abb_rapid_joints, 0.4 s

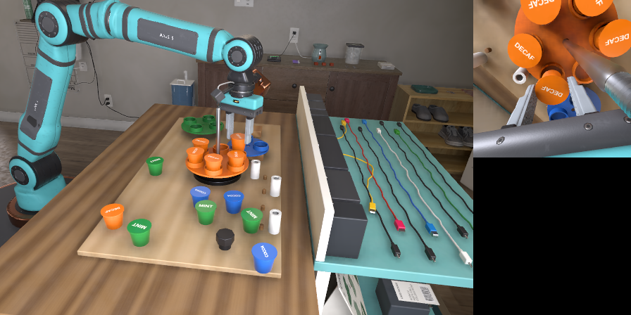R joints 19 21 76 0 82 -79, 828 -267 117, 0 0 -100, -86 50 0, 47. Camera 820 -1137 492, 0 89 -45, 100 2 4
MoveAbsJ [19.2,21.5,76.5,-0.2,82.0,-78.9], vmax, fine, tool0;
g_MoveTo 46.5;

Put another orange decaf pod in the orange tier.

MoveAbsJ [19.2,21.4,77.6,-0.1,80.5,-78.9], vmax, fine, tool0;
g_MoveTo 44.1;
